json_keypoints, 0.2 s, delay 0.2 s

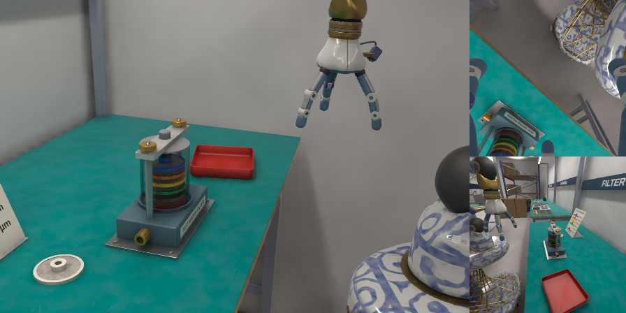R 224 -234 231, 0 0 -100, 0 100 0, 142, tips 0 -82 147, 71 41 147, -71 41 147. Base. Camera 464 619 475, -6 -93 -36, -100 4 5
{"arm": {"points": [223.8, -234.1, 350.8, 223.8, -315.1, 230.8, 223.8, -153.0, 230.8], "thumb": [0.0, -81.8, 146.7], "index": [70.7, 40.8, 146.7], "middle": [-70.7, 40.8, 146.7]}, "base": [0.0, 0.0, 0.000]}

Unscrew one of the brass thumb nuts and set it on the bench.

{"arm": {"points": [223.5, -233.9, 350.7, 223.5, -315.0, 230.7, 223.5, -152.9, 230.7]}, "base": [8.6, -2.5, 0.000]}
